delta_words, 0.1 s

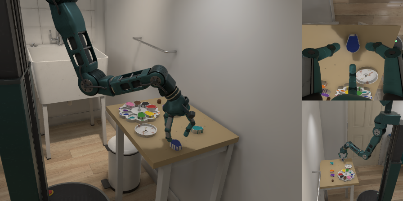R 126 487 795, 6 100 -1, -100 6 1, 68, tips 0 -42 152, 37 21 153, -36 21 153. Base. Camera 1344, 3 41 91, 100 -7 0

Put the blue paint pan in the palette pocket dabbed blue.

R right 3 down 12 near 6 tipaway 1 cw 2 tipleft 3 open 1t500500500i500500500m500500500
